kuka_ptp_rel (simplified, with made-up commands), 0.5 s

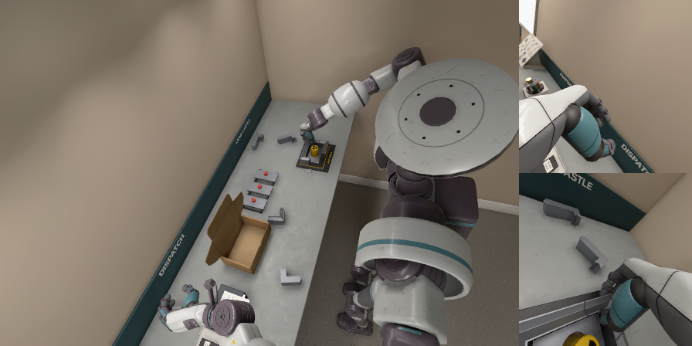R joints 20 89 -44 113 41 -61 88, 462 -606 46, -15 2 -99, 70 -70 -12, 23, tips 23 36 153, 34 81 155, 8 78 155. L joints 59 93 -60 132 22 -51 147, 610 430 363, 71 -44 -55, -53 -85 0, 36, tips 21 -30 153, 33 -86 154, 9 -86 154. Torso joints 564. Base. Camera 155 495 1204, 34 -54 -77, -92 -35 -17

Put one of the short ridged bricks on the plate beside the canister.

R: PTP_REL {A1 0.20, A2 0.26, A3 0.24, A4 0.13, A5 0.24, A6 -0.32, A7 -0.14}
R: GRIP(8.7)
L: PTP_REL {A1 0.01, A2 0.12, A3 0.00, A4 0.06, A5 -0.02, A6 0.08, A7 0.08}
L: GRIP(35.5)
